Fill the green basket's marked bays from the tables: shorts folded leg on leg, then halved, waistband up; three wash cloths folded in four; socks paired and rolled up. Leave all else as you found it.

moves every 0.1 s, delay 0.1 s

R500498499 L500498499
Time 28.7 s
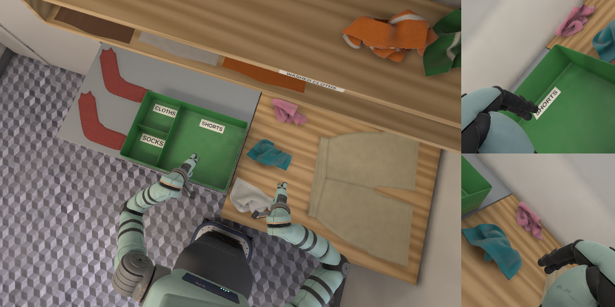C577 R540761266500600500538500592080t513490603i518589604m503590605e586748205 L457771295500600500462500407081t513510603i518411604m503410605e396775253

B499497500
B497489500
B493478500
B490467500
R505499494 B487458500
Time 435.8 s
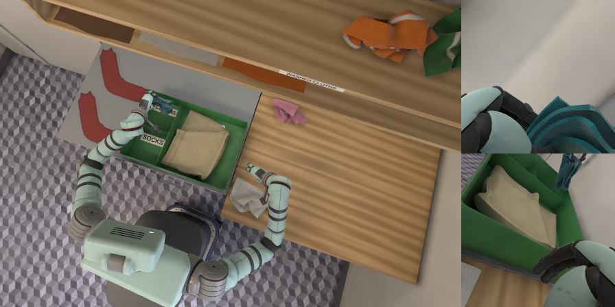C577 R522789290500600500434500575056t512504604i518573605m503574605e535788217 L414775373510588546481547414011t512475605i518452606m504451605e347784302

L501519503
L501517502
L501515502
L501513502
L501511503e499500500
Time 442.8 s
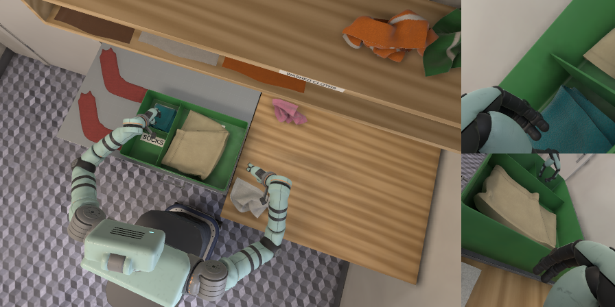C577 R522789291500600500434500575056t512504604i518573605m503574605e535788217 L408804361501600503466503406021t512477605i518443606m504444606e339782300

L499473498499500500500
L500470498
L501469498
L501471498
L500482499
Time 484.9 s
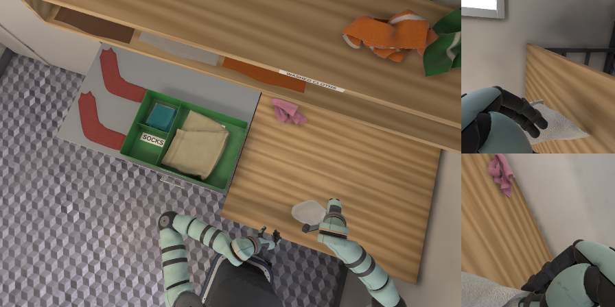C577 R584740252529594479533510594000t512529606i518542605m504542606e610714183 L534775233527577559409500542030t512482605i518439606m504440606e437763241

R501499496492500488500
R501499496492499489500
R501500496492499489500
R501500497492499489500
R501500497492499489500
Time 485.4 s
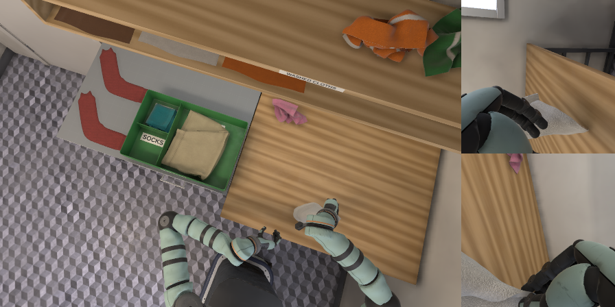C577 R585740250549581466535518592000t512529606i518542605m504542606e603709186 L534775233527577559409500542030t512482605i518439606m504440606e437763241

R501499496492500489500
R501499496493500490500e485490503
R501499496493499490500e485488501
R501499496494499491500e485491503
R501500496495500492500e486493503
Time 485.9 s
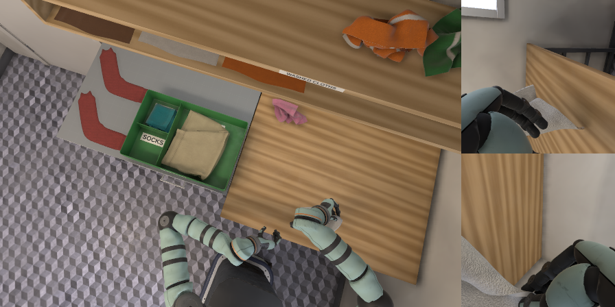C577 R587740249562565456538523589000t512529606i518542605m504542606e595704188 L534775233527577559409500542030t512482605i518439606m504440606e437763241

R501499497497500495500
hold
hold
hold
hold
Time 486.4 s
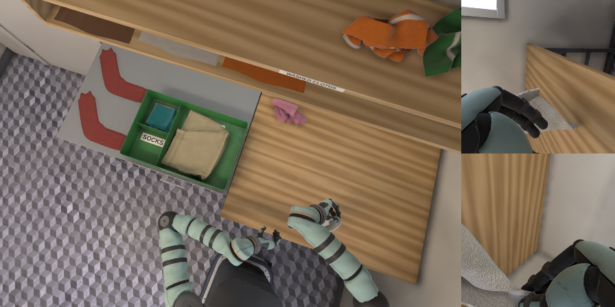C577 R587740248569555453540525588000t512529606i518542605m504542606e592701188 L534775233527577559409500542030t512482605i518439606m504440606e437763241

hold
hold
hold
hold
hold
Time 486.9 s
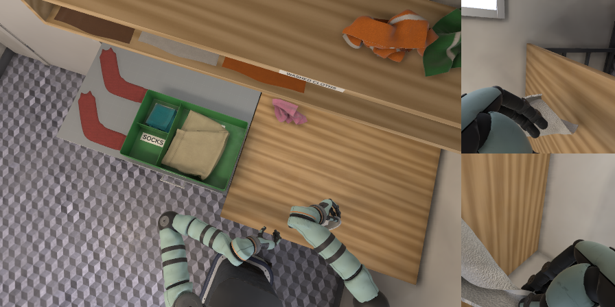C577 R587740248568556453540525588000t512529606i518542605m504542606e592701188 L534775233527577559409500542030t512482605i518439606m504440606e437763241

hold
hold
hold
hold
hold
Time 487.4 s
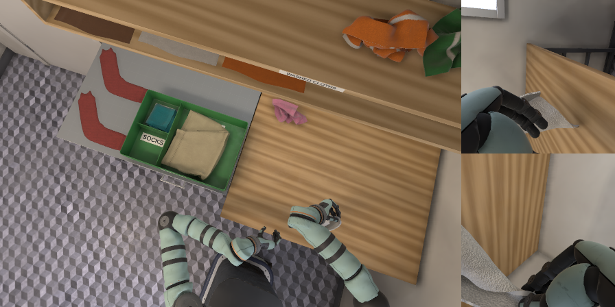C577 R587740248568556453540525588000t512529606i518542605m504542606e592701188 L534775233527577559409500542030t512482605i518439606m504440606e437763241

hold
hold
hold
hold
hold
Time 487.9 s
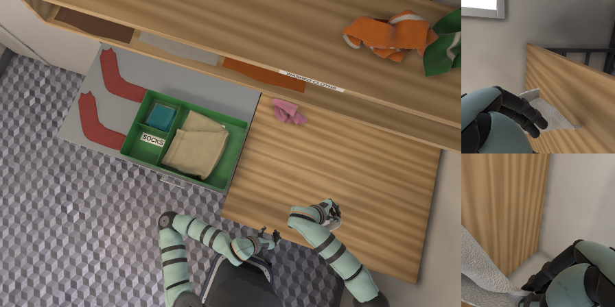C577 R587740248568556453540525588000t512529606i518542605m504542606e592701188 L534775233527577559409500542030t512482605i518439606m504440606e437763241

hold
hold
hold
hold
hold
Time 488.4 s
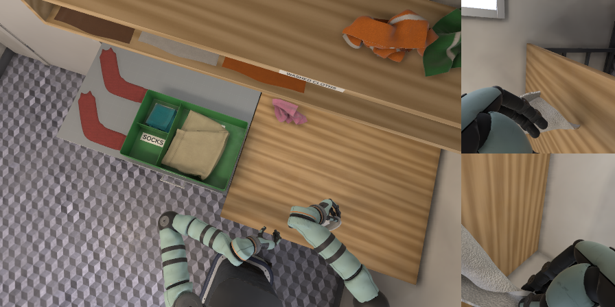C577 R587740248568556453540525588000t512529606i518542605m504542606e592701188 L534775233527577559409500542030t512482605i518439606m504440606e437763241

hold
L502499498t500499500i500502500m500501500
L510500494502504499500t501497499i500503499m500502499
L519502491504507498500t501489497i500508498m500504498
L524502490504509497500t500498500i500502500m500501500
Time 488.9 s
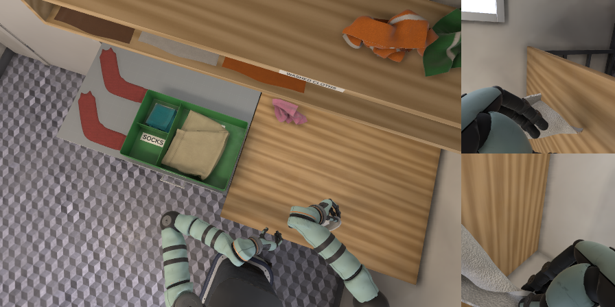C577 R587740248568556453540525588000t512529606i518542605m504542606e592701188 L537776232530575559411500545026t513480604i518442605m504441605e439764241

L526502489504510497500t500492499i499505499m500503500
L526503489505511497500t501486496i499509497m500505499e520516497
L525504490505512497500t500502501i500498501m500500501
L524503491505512496500m500498501
L524503492505512496500
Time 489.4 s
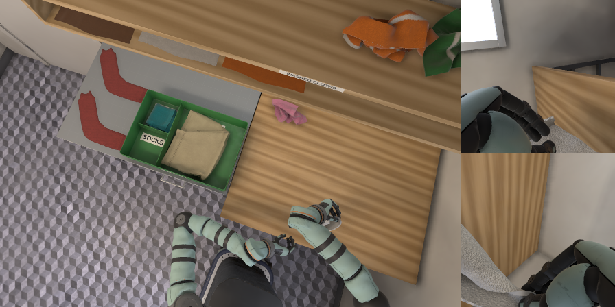C577 R587740248568556453540525588000t512529606i518542605m504542606e592701188 L552778227546568557422500563013t513471603i517447604m504444605e450771241

L523504493504510496500
L522504494503509496500t500502500i500499500
L521504495503508497500
L520503496503508497500
L519503497502508497500
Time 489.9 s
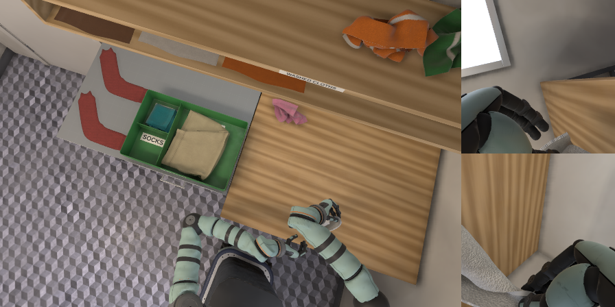C577 R587740248568556453540525588000t512529606i518542605m504542606e592701188 L565781224560561552435500576023t513478604i518443606m504443605e458775239

L517503498502507496500
L516503500503507496500
L515504500503507497500
L513503500502506498500
L510502501501505498500
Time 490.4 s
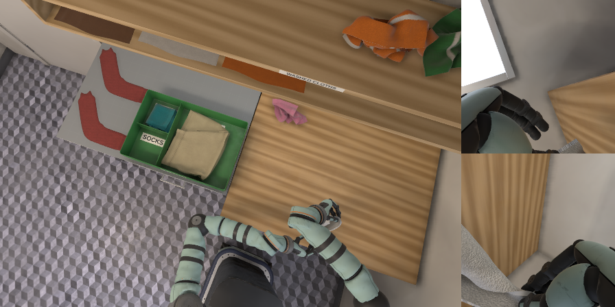C577 R587740248568556453540525588000t512529606i518542605m504542606e592701188 L574783224570555546445500584023t513478604i518443606m504443605e464776238

L506500501501503498500
hold
L499499498
L499499498
hold
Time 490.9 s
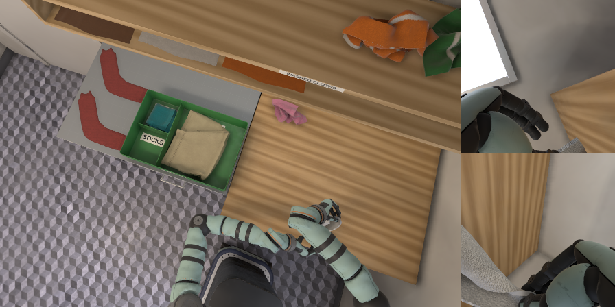C577 R587740248568556453540525588000t512529606i518542605m504542606e592701188 L577784224573553543449500586023t513478604i518443606m504443605e465776238

hold
L502501500
L505503502
L507504502
L507504502e507504497
L507504503
